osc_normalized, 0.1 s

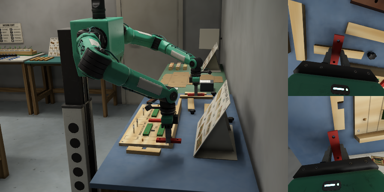R 470 -393 91, 2 -1 -100, 0 100 -1, 28. L 572 377 81, 1 -1 -100, 4 -100 1, 28. Base. Camera 617 -1685 681, -18 94 -29, 98 18 -3

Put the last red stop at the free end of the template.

[-0.109, 0.124, 0.008, 0.000, 0.000, 0.000, 0.73, -0.151, -0.075, 0.023, 0.002, 0.002, -0.005, 0.72, 0.000, 0.000, 0.000]
